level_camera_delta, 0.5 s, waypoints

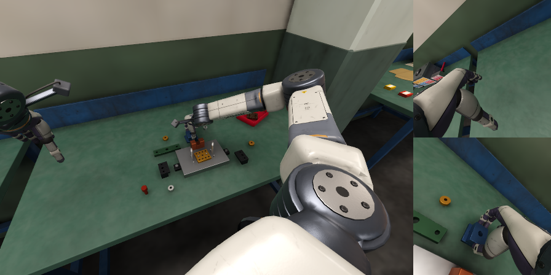R -75 547 615, -4 100 8, -39 -9 92, 44, tips 15 17 124, 25 76 125, 6 76 125, -10 40 60, -21 40 54. L -412 330 318, 0 100 0, 72 0 -69, 96, tips 15 12 123, 21 -106 124, 4 -106 125, -13 -107 122, -28 -104 102. Base. Head -46 43. Camera 582, 0 68 73, 100 0 0

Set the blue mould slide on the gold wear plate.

R507453483499501500486t503535490i498481496m500483495r500501497l500501497 L500500500 B500500500 E503496
